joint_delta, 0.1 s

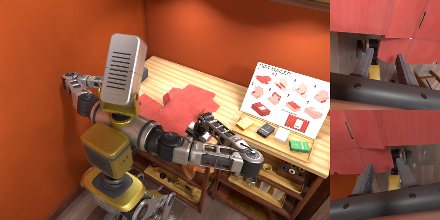R joints 80 72 -92 135 -93 69 -118, 305 -192 37, 0 29 -96, 0 -96 -29, 44. L joints 66 68 -77 135 -95 74 -116, 306 179 37, 0 -29 -96, -1 -96 29, 44. Torso joints 317. Base. Camera -462 -555 1036, 61 42 -67, 55 -83 -2

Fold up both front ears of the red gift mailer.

R499498500499499500501500 L499499499499498499500500
